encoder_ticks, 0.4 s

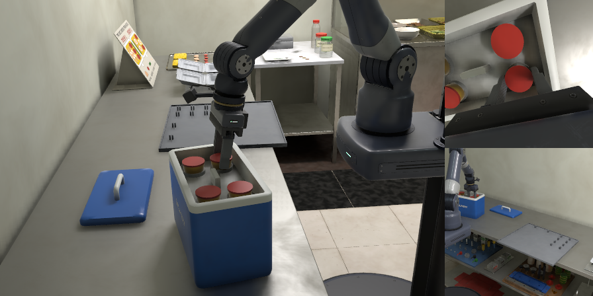R joints -27 40 85 -4 46 18, 512 223 177, 16 3 -99, 20 -98 0, 49. Torso joints 582. Base. Camera 541 1224 629, -3 -92 -39, -100 5 -4
1736,2500,3020,2004,2567,2253,49,582,0,0,2048

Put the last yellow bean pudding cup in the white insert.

1736,2501,3020,2004,2567,2254,61,582,0,0,2048
